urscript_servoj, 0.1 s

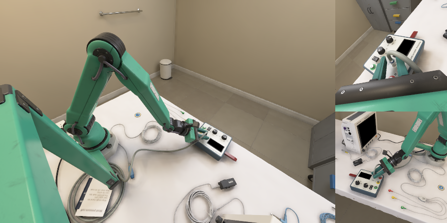R joints 43 33 125 -40 -172, 409 -381 80, 65 -60 -47, -72 -68 -12, 24. Camera 38 -464 588, 50 48 -72, 69 -72 0
servoj([0.7502, 0.5829, 2.1773, -0.7029, -3.0029])
rq_move(200)

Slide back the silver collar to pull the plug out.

servoj([0.7546, 0.6639, 2.0990, -0.7317, -3.0061])
rq_move(209)
